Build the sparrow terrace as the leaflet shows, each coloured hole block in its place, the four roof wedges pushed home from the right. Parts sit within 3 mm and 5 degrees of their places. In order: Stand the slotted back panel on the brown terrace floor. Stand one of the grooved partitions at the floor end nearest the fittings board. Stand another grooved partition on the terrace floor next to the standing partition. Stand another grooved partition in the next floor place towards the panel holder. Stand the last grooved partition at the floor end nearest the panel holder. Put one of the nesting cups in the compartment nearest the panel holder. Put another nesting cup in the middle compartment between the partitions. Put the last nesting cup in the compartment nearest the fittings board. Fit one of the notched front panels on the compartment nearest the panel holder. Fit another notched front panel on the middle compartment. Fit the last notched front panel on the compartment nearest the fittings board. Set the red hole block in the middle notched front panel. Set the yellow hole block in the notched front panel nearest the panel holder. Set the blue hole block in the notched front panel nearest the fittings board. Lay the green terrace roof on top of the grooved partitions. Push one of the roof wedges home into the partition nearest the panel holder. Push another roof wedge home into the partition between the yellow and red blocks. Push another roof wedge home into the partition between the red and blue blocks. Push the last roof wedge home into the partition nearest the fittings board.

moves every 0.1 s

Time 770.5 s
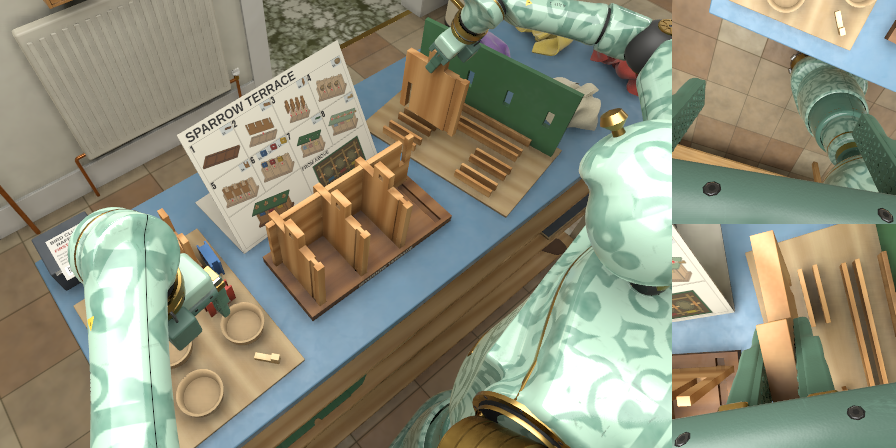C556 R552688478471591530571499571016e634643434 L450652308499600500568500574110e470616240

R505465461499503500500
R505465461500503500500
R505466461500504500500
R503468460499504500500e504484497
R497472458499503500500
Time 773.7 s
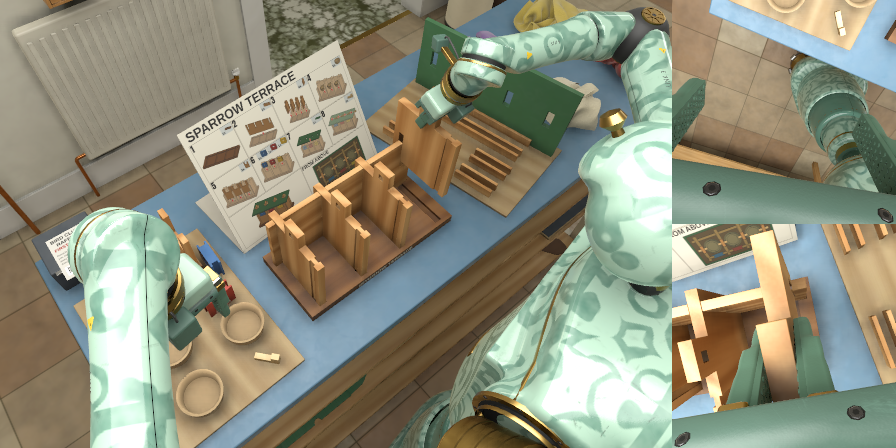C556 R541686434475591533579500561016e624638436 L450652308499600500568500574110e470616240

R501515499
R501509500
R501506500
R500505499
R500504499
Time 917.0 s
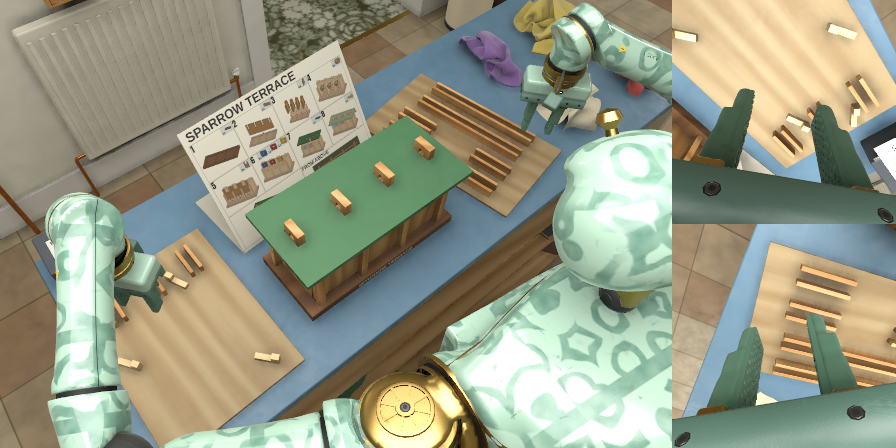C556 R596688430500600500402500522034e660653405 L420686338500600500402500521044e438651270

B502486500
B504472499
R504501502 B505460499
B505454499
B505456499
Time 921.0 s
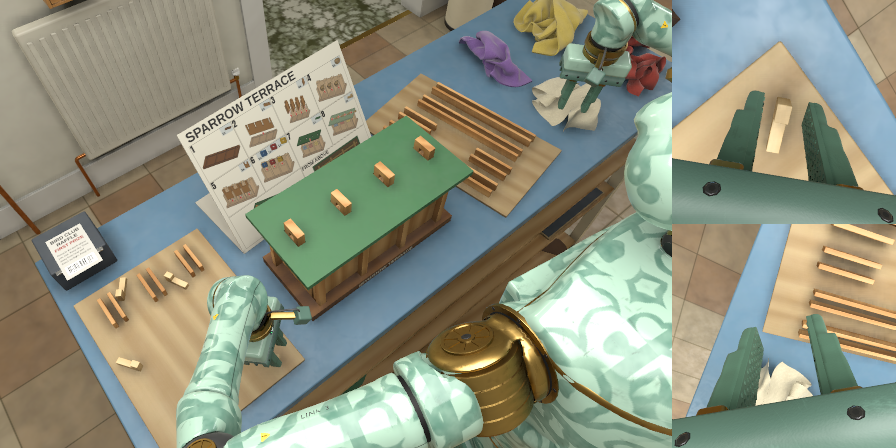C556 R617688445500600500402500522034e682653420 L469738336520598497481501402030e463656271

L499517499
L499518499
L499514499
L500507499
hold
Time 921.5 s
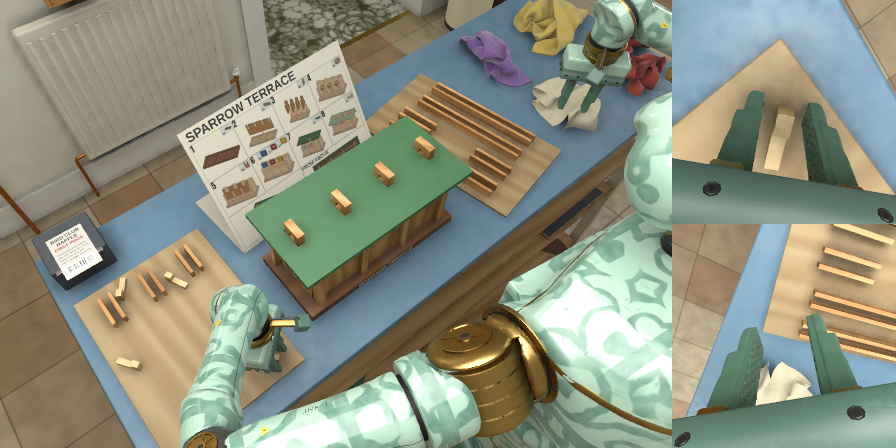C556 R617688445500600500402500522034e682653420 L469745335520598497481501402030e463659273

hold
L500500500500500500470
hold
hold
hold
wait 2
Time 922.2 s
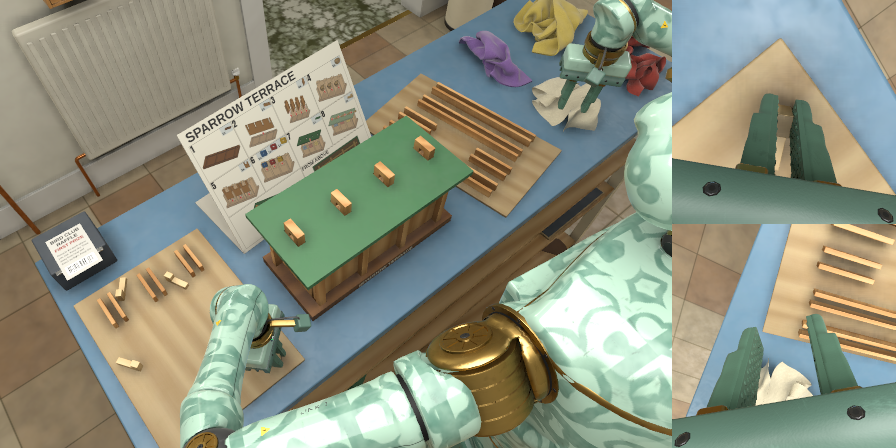C556 R617688445500600500402500522034e682653420 L469746335520598497481501402011e463659273

L500489500
L500477500
L501465500
L501457500
L500450500
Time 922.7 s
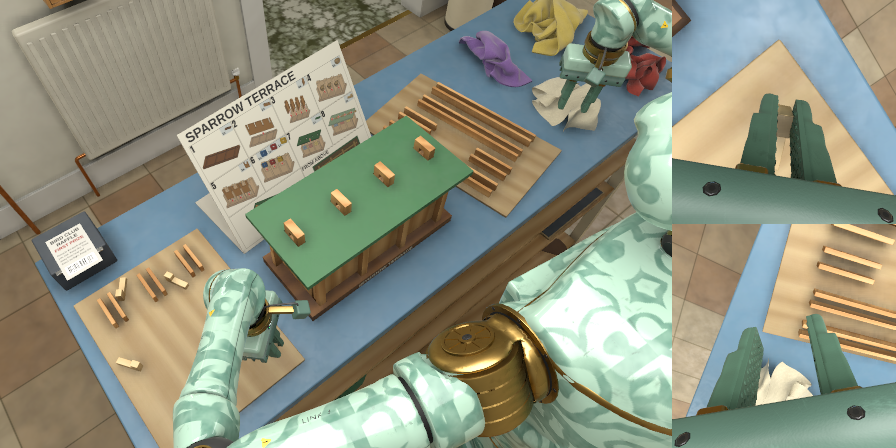C556 R617688445500600500402500522034e682653420 L469729336520598497481501402011e463653269

L500446500
L502445501500500499500
L504446504500499499500
L510449513500497499500
L517454522500495499500
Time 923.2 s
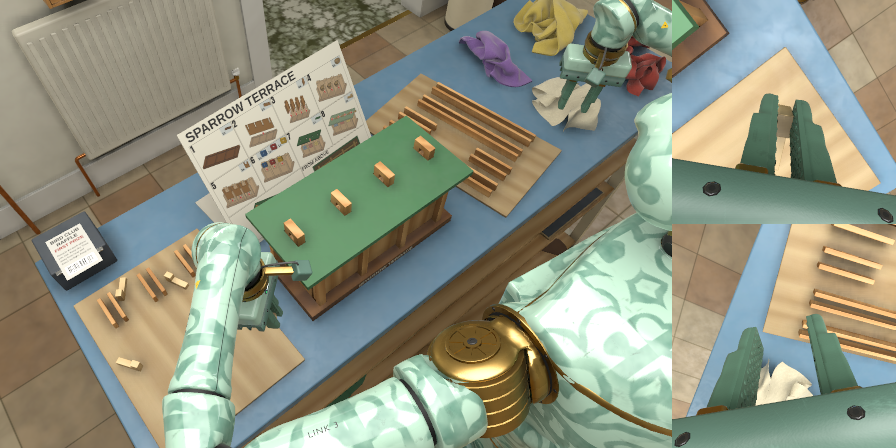C556 R617688445500600501402500522034e682653420 L472701339520598498484502401011e464648267

L525465531499494500500
L530475537499492500500e488507540
L533481541500491499500e490506547
L534484543501491499500e493506550
L535487542500490499500e496504552
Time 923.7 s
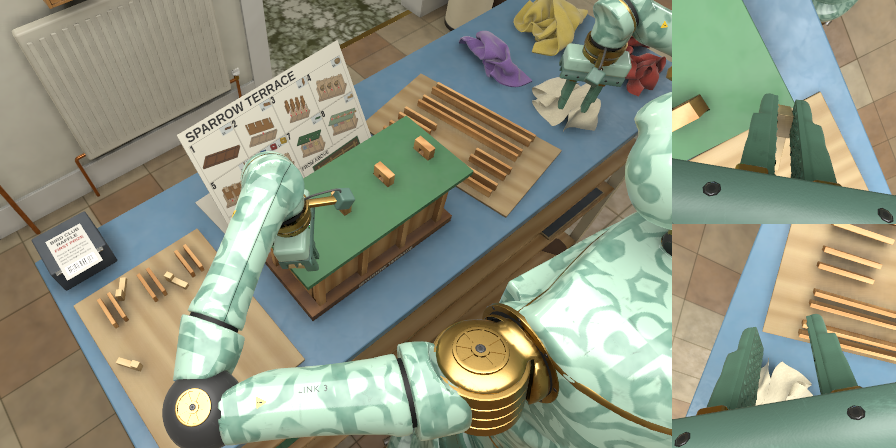C556 R617688445500600501402500522034e682653420 L489689360521598501499501400011e459652288

L534487542500490500500
L535487542501490500500
L535488542501490500500
L535490542501490500500
L534492543501490500500
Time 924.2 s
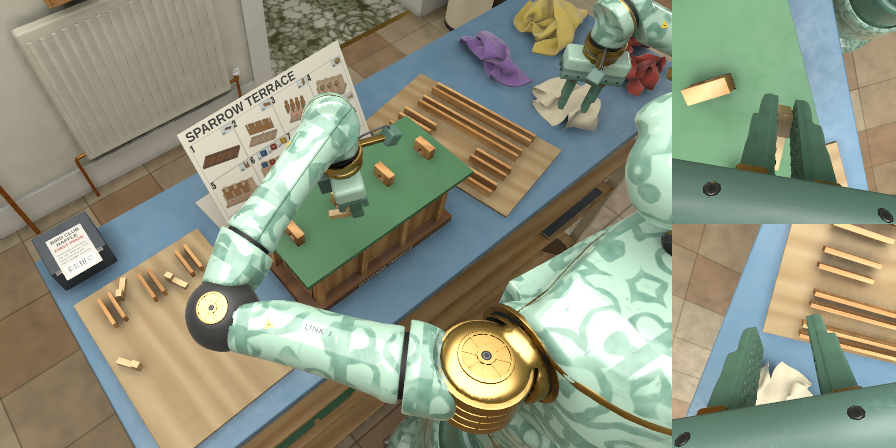C556 R617688445500600501402500522034e682653420 L508683382520598504518501402011e461650316

L535495543501490499500
L535498543501490500500
L535501543501490500500
L534504543501490500500
L534507543501490499500
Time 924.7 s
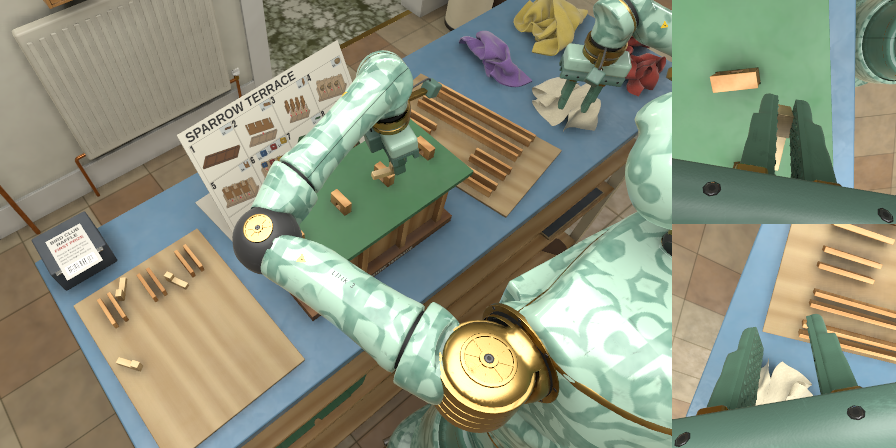C556 R617688445500600501402500522034e682653420 L527683405519598508535500407011e474647342

L534508543501490499500
L534509543501491500500
L534510543501491500500e539508534
L534510543502490500500e542507532
L534510543502490500500
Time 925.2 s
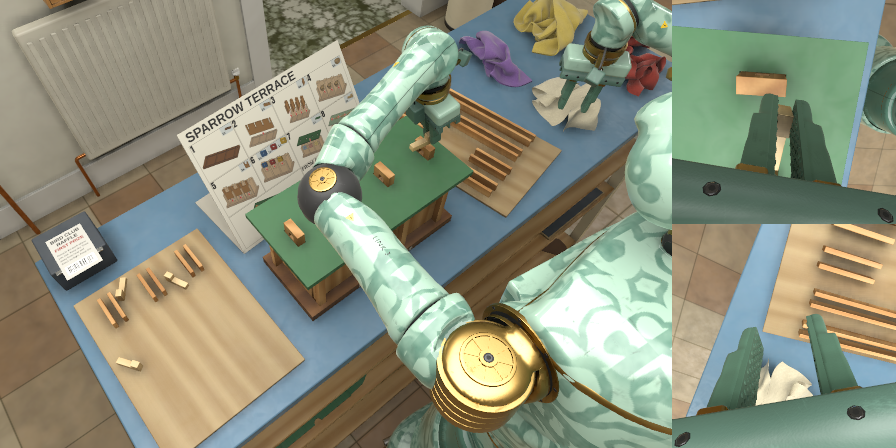C556 R617688445500600501402500522034e682653420 L546688428518598511551500414011e494648361

L532510541501490500500
L529512537501491499500
L518519526502493500500
L507525513502496500500
L499523503
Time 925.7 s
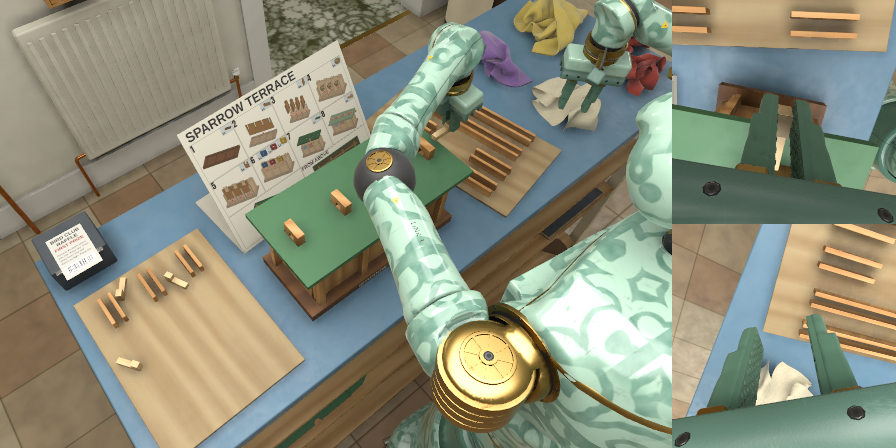C556 R618688445500600500402500522034e682653420 L557697442516598514561501421011e514651370

L495517498500499499500
L496509498
L499503499500500500500
hold
hold
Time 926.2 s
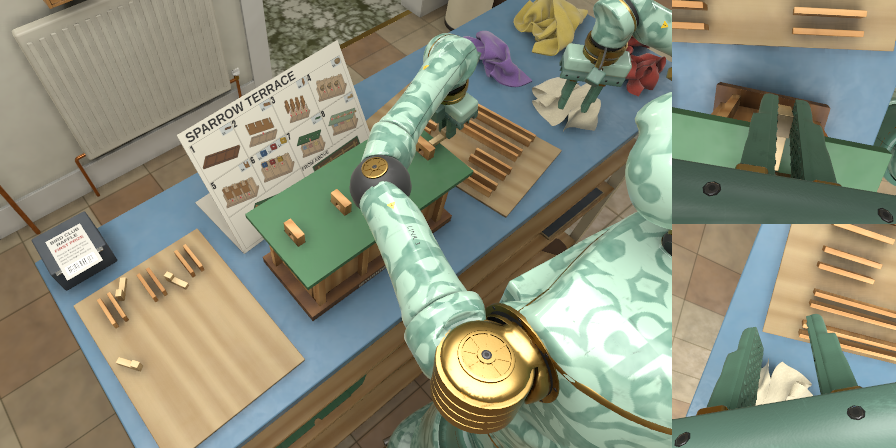C556 R618688445500600500402500522034e682653420 L556701441517598514562501421011e513654369

L497500497500500501500
L496500495499500501500
L496500495499500501500
L496500496
L496500496
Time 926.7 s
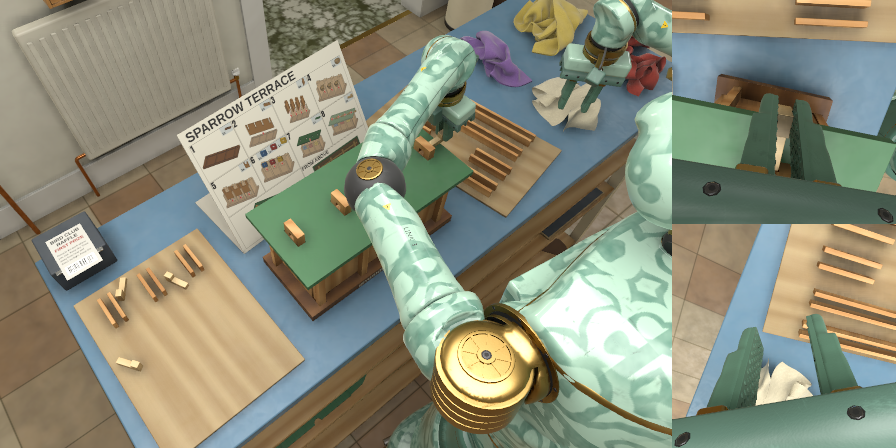C556 R618688445500600500402500522034e682653420 L553701440515598513562501421011e511654369

L496500496
hold
L498499498
hold
hold
hold
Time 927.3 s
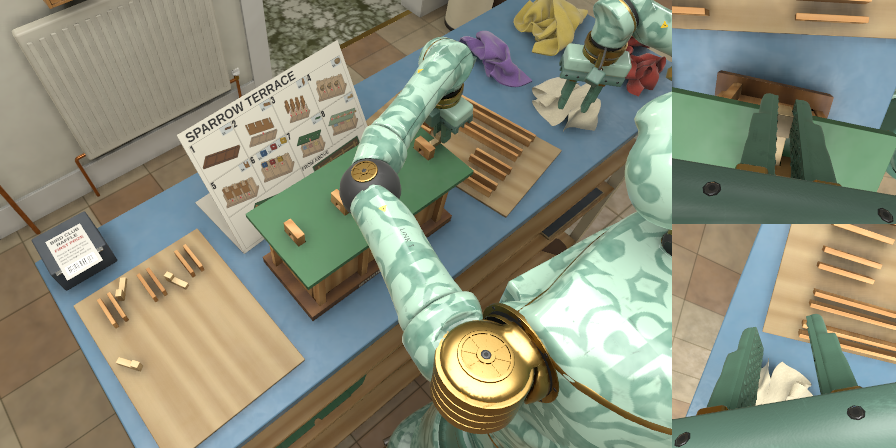C556 R617688445500600500402500522034e682653420 L553701439515598513562501421011e509655368

L495499495
L490499491
L487499489
L488500490499500501500
L492500493
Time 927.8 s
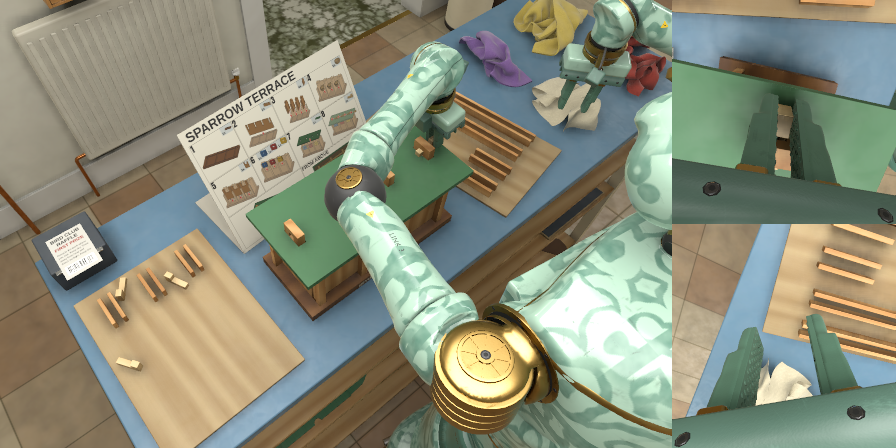C556 R617688445500600500402500522034e682653420 L548701435515598513562501421011e503655365

L495499496
hold
L499499498
L499499499500500500500
hold
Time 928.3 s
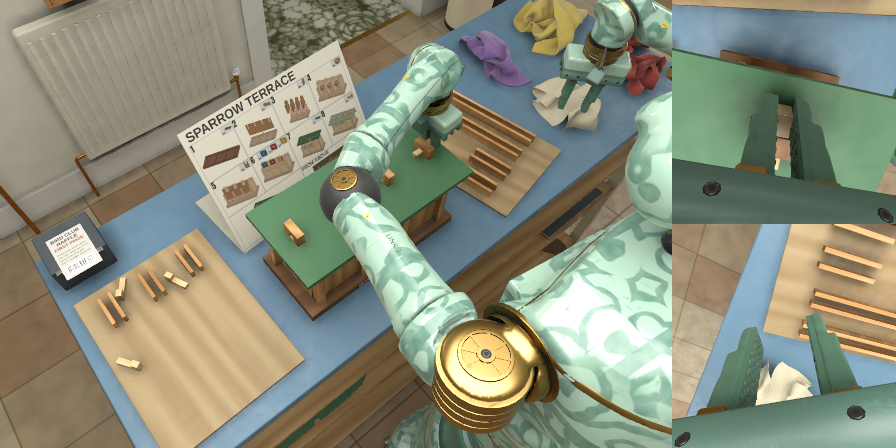C556 R618688445500600500402500522034e682653420 L547701434515598513562501421011e502655365

L499500499500500500515
hold
hold
hold
hold
hold
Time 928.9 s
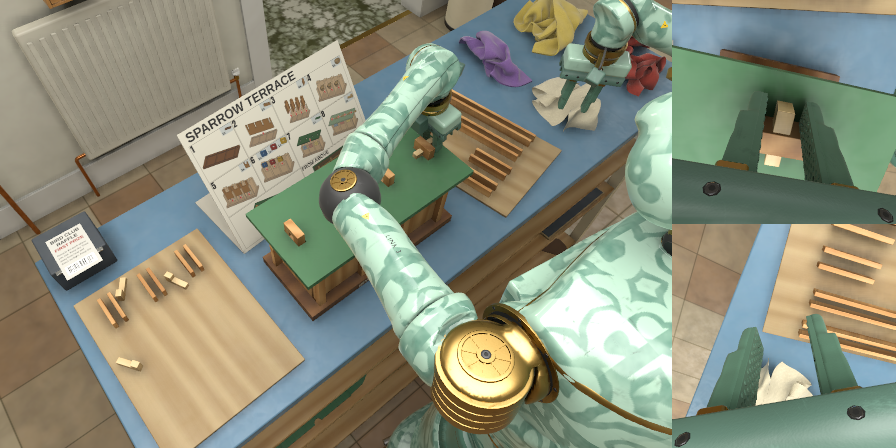C556 R617688445500600500402500522034e682653420 L546701434515598513562501421026e502655365

L500499499
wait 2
L502490501
L502479501500500500504
L497470498500502501500
L489468492500503501500
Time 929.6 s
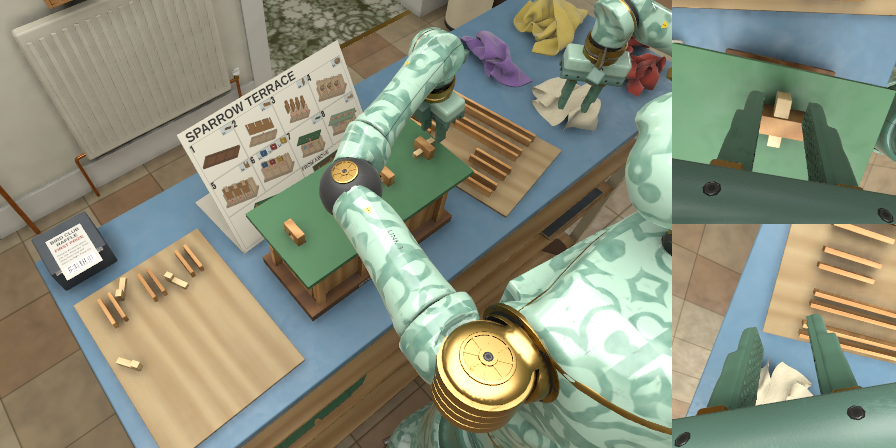C556 R618688445500600500402500522034e682653420 L546691434514598513560502420030e502650365

L475477482499505502500
L463491472498507503500
L457498468498508503500
L456500467498508503500
L456501467498508503500
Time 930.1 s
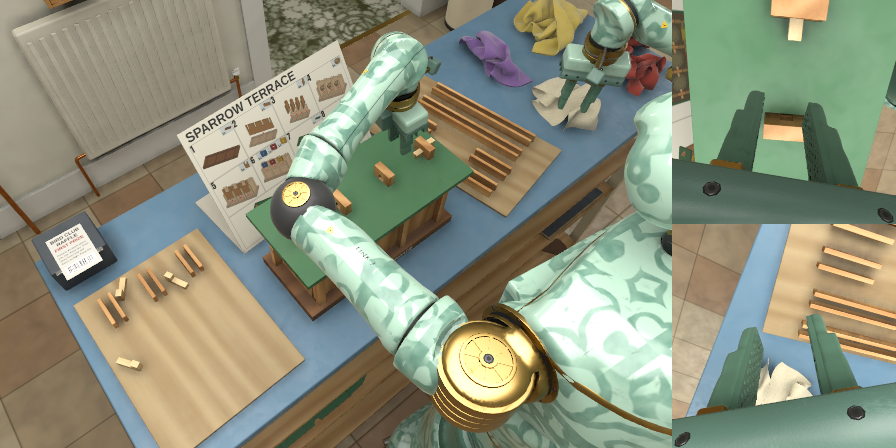C556 R617688445500600500402500522034e682653420 L525687419511599509549503413030e485647354

L456501467498508503500
L456501467498508503500
L456501467497508503500
L456500467497508503500
L457500467498508503500
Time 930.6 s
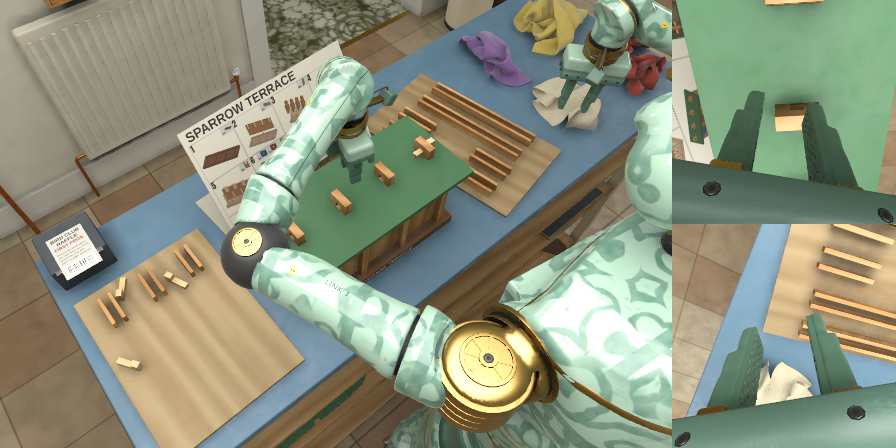C556 R617688445500600500402500522034e682653420 L501687402506600505536503407030e470648337

L457501467498508503500
L456503467498508504500
L456504467498508504500
L456506468498508503500
L457508469499508503500e491510465
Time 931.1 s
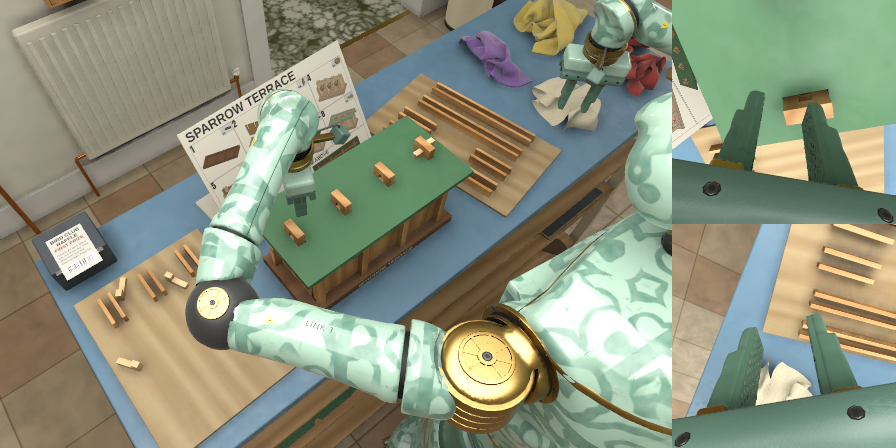C556 R617688445500600500402500522034e682653420 L478689385501600502521502402030e461649317

L458510469499508504500e493511466
L458512469499508504500
L459514469499508504500
L459516470500508504500
L459517471500507503500
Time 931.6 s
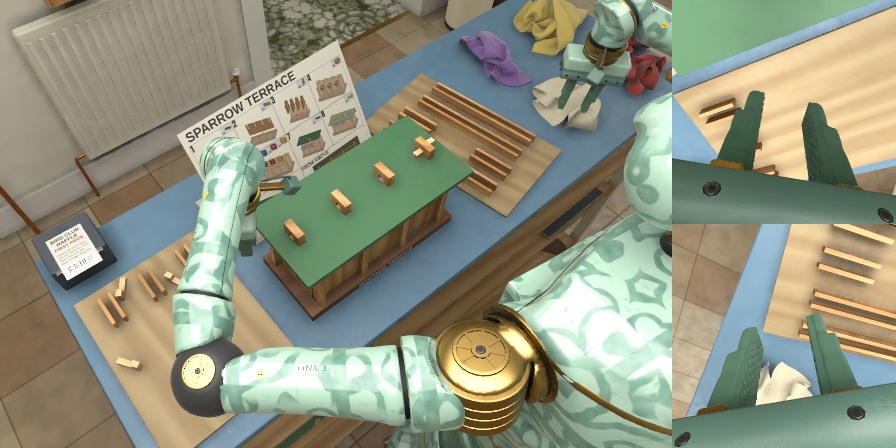C556 R617688445500600500402500522034e682653420 L455697369494600502506502400030e459654298

L460518471500507503500
L460519470500508504500
L460519471500508504500
L460518471500508504500
L459519471500508504500
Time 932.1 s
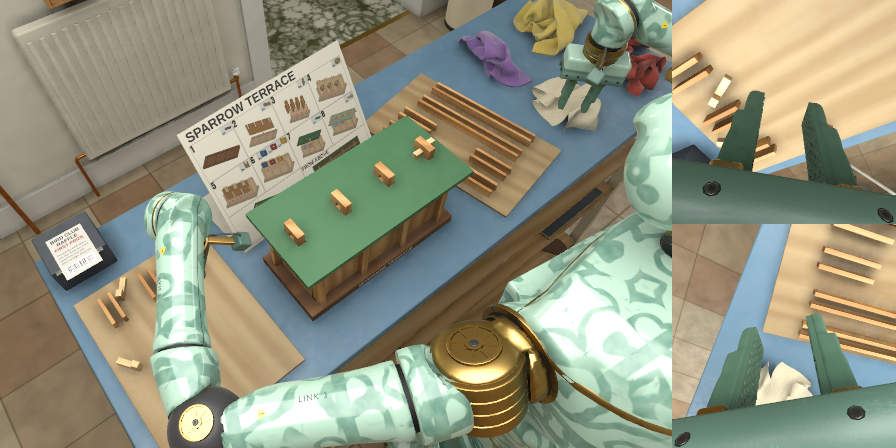C556 R617688445500600500402500522034e682653420 L432708354489599503492502400030e460656284

L459518471500508504500
L460518471500508504500
L461518471501508504500
L461520472501508504500
L462522473500508504500
